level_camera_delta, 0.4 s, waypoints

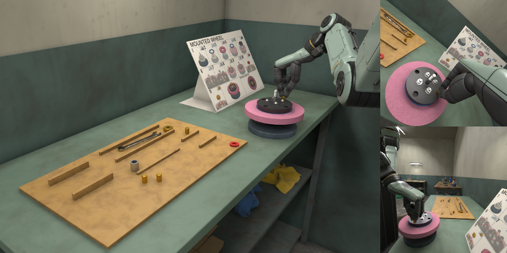R 328 366 1113, -2 100 2, -78 -3 62, 0, tips 19 48 148, 22 62 150, 8 52 85, -14 49 76. Base. Camera 493, 0 41 91, 100 0 0

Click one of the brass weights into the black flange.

R500518500500500500501t504525490i505475489m500500493r500501495 B500500500
